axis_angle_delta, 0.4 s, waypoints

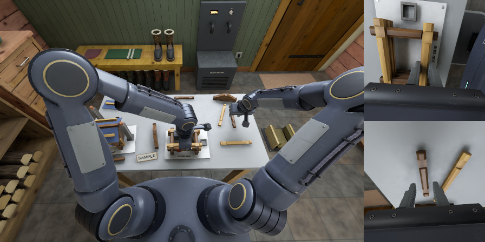R 507 -310 46, 34 -1 -94, 4 100 0, 35. L 314 -21 84, 0 0 -100, -100 0 0, 16. Base. Camera 43 -3 693, 55 -1 -83, -2 -100 0

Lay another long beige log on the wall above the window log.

right position: 0.1 0.0 -2.6
left position: 0.1 0.0 -1.5; rotation: 0.09 1.00 0.00 0.6; gripper: 0.0
base: 0.0 0.0 0.0
